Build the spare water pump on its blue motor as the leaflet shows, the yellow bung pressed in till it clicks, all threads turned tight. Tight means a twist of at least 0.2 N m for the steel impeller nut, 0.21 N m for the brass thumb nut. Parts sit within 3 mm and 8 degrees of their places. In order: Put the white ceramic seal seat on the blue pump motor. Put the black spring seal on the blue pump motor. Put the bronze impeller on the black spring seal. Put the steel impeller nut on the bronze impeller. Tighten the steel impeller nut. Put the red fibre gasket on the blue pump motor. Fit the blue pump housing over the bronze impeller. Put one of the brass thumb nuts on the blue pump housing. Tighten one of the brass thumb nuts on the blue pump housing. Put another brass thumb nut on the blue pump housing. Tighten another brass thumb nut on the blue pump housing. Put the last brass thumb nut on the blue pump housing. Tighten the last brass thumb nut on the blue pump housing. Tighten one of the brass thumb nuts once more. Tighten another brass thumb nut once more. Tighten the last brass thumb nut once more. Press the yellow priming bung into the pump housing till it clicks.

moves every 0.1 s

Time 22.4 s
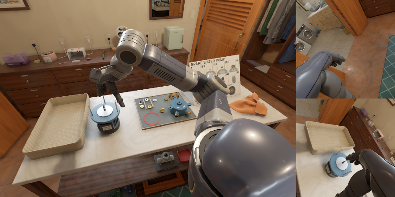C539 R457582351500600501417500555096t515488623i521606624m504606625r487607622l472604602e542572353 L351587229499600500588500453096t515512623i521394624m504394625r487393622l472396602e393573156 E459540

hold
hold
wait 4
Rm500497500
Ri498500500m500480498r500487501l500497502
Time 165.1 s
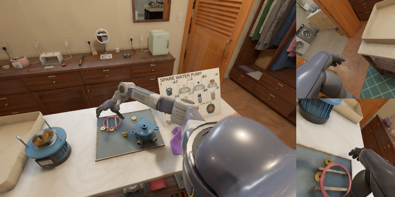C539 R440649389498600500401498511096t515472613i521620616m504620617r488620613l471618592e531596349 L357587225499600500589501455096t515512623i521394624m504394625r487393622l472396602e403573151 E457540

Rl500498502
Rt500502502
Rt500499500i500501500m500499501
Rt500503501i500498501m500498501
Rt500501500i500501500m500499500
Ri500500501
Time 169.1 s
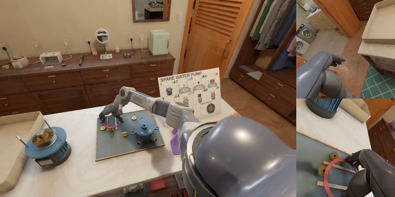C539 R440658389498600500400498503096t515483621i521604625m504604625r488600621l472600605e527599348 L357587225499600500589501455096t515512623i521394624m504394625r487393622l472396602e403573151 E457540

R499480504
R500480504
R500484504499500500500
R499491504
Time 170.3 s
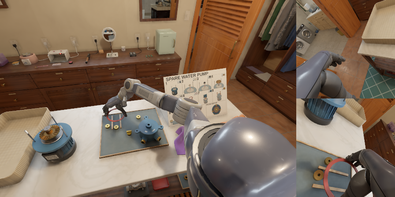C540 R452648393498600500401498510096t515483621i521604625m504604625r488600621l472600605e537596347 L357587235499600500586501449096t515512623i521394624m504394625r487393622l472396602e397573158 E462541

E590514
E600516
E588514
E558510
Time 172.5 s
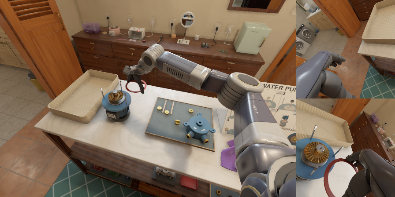C545 R477610389498600501439498579096t514483620i521604625m504604625r488600621l472600605e565569332 L373586298500600500554501416096t515512623i521394624m504394625r487393622l472396602e376571211 E488545

R454470495499509501500e450471508
R458475495500509500500e451474504
R465488496500508500500t501503501e455481501
R473503498500506500500e463490499
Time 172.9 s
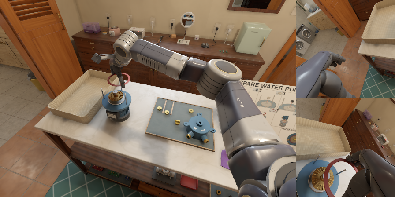C545 R458599386498600501451498587096t514483620i521604625m504604625r488600621l472600605e547561334 L374586298500600500554501416096t515512623i521394624m504394625r487393622l472396602e376571211 E488545

R483516500e476499498
R491523501e484504499
R497527501e490507499
R499526501500500501500e494505499
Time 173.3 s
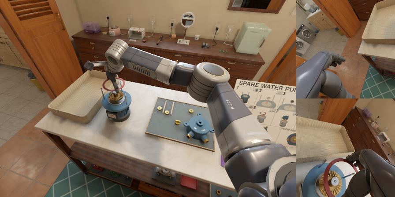C545 R453607385498600501453498588096t515483620i521604625m504604625r488600621l472600605e542565334 L374586298499600500554501416096t515512623i521394624m504394625r487393622l472396602e376571211 E488545

R501526501
R501520502
R501513502
hold
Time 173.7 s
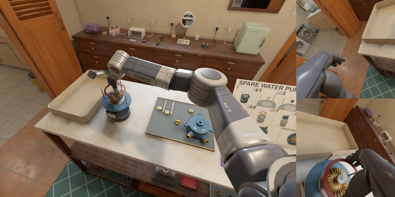C545 R453615385497600501453498588096t515483620i521604625m504604625r488600621l472600605e543568333 L374586298500600500554501416096t515512623i521394624m504394625r487393622l472396602e376571211 E488545

hold
hold
R500509502499500500500
R499517502498501499500
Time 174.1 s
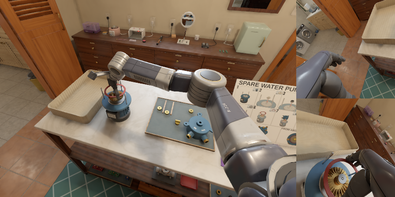C545 R453618385498600500453499588096t515483620i521604625m504604625r488600621l472600605e542569334 L374586298500600500554501416096t515512623i521394624m504394625r487393622l472396602e376571211 E488545

R500522501
R501523502
R502524502
R502522503
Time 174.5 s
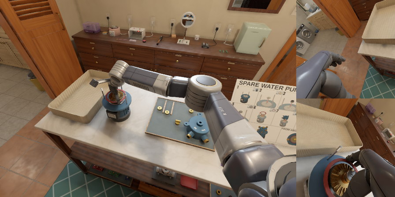C545 R453627385498600500454500589096t515483620i521604625m504604625r488600621l473599605e541574333 L374586298500600500554501416096t515512623i521394624m504394625r487393622l472396602e376571211 E488545

R502518503e493500499
R501513503
Rt501503501l497500501
R502504502
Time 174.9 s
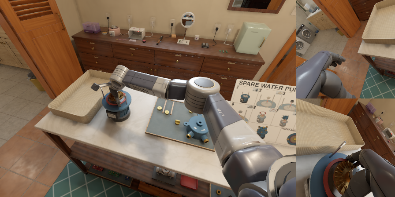C545 R452630385498600500454499589096t516483620i521604625m504604625r488600621l473600605e541575333 L374586298500600500554501416096t515512623i521394624m504394625r487393622l472396602e376571211 E488545

hold
hold
R501502502500500500500
hold
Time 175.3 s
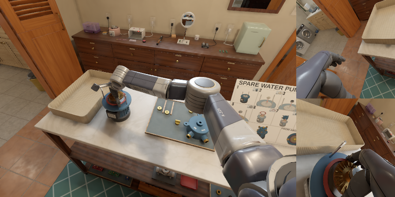C545 R452630385498600501453498588096t516483620i521604625m504604625r488600621l472598606e541575333 L374586298500600500554501416096t515512623i521394624m504394625r487393622l472396602e376571211 E488545

hold
hold
R501502502500500500500
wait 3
Rt499503501i501500500m500498500l499503499
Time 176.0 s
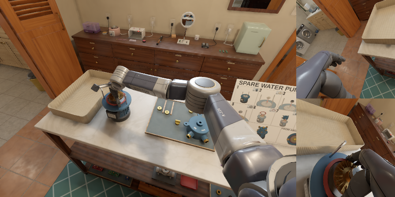C545 R452630385498600502453498588096t516483620i521604625m504604625r488600621l472597606e541575333 L374586298500600500554501416096t515512623i521394624m504394625r487393622l472396602e376571211 E488545

Rt500502500m500499500l499501499
Rt500499500i499500500m500501500l499500500
Rt500498499i499502499m500502500r500502500l500501500
Rt500497498i500504499m500504500r500504500l499503499
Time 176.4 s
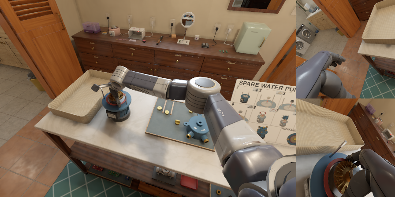C545 R453630385498600502453498588096t516481620i521604625m504604625r488600621l473598605e541575333 L374586298500600500554501416096t515512623i521394624m504394625r487393622l472396602e376571211 E488545

Rt497497498i500505498m500505499r500505500
Rt497496498i500510495m500510495r500510497l499508496
Rt500499500r500512495l498516489
Rt502502500m500505497l498516488
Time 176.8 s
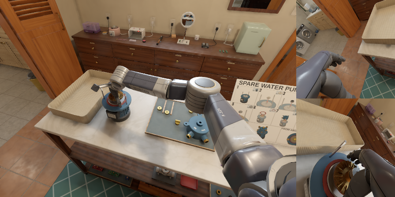C545 R453630385498600501453498588096t514477618i521613621m504614621r488611619l473606601e541575333 L374586298500600500554501416096t515512623i521394624m504394625r487393622l472396602e376571211 E488545

Rl498511491
Rl498506495
R501497503498500501500l498506495
R502491504
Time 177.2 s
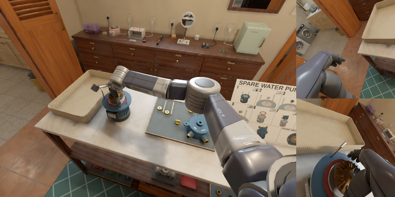C545 R452630384498600500453499588096t516480618i521615620m504615620r488615617l473616594e541575333 L374586298500600500554501416096t515512623i521394624m504394625r487393622l472396602e376571211 E488545

R503480505499501500500l498502498
R503469505
R503461505l498500500
R501461502l500498502e493473501
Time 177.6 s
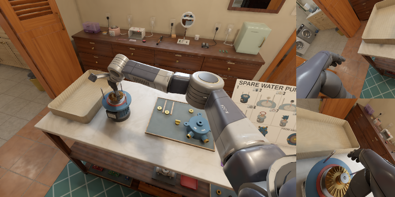C545 R453617385498600500454499589096t516480618i521615620m504615620r488615617l471616594e542570333 L374586298500600500554501416096t515512623i521394624m504394625r487393622l472396602e376571211 E488545

R500467501l500497502e492474501
R500476501l501498502
R500486501
hold
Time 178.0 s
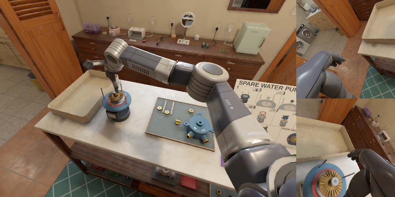C545 R453605385498600500454499589096t515480618i521615620m504615620r488615617l472613596e541564334 L374586298500600500554501416096t515512623i521394624m504394625r487393622l472396602e376571211 E488545

hold
hold
Rt500500501i500499500
Rt500501502i501497502m500498501r499490503l500497502
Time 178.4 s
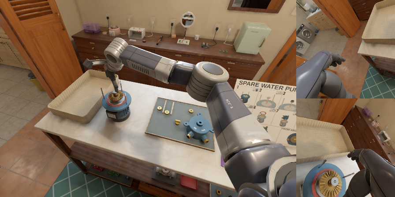C545 R453605385498600500454499589096t515480618i521614620m504615620r488615617l472613596e541563334 L374586298500600500554501416096t515512623i521394624m504394625r487393622l472396602e376571211 E488545

Rt500505504i502494504m501495503r499459500l501475511
Rt500508504i502493504m502493504r501432475l505442502
Ri502494503m502493504r503441450l507433472
Rm501496502r502471454l505458454
